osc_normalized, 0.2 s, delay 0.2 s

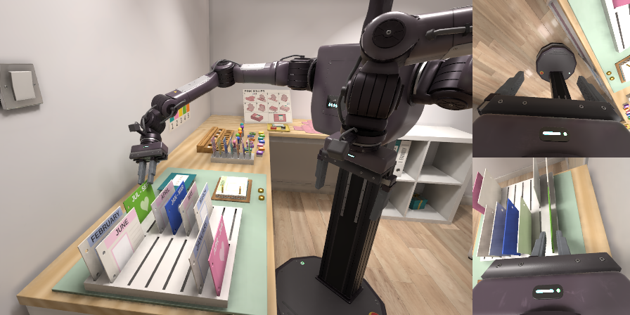R 631 -348 119, 41 59 -69, 69 -70 -19, 20. L 397 161 222, -15 -10 -98, -1 -99 10, 110. Base. Camera 839 348 465, -59 -72 -36, -78 63 3

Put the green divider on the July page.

[-0.002, -0.003, -0.004, -0.004, -0.004, 0.000, 0.63, 0.000, 0.000, 0.000, 0.000, 0.000, 0.000, -1.00, 0.000, 0.000, 0.000]
